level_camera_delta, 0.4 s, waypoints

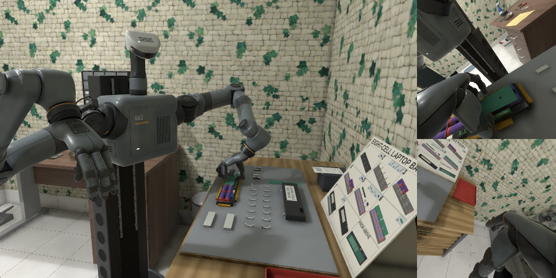R -239 224 558, 0 100 -1, 78 0 -62, 96, tips 17 -13 122, 29 106 123, 6 107 125, -18 107 121. L 99 430 1122, -3 100 0, 100 3 -5, 28, tips 17 -15 108, 27 -76 109, 6 -43 74, -13 -40 66. Base. Camera 461, 0 22 98, 100 -2 0

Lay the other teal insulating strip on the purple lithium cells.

R500500500t500500500i500500500m500500500r500500500 L500481500500500500498t500499500i500500500m500500500r500500500 B500500500
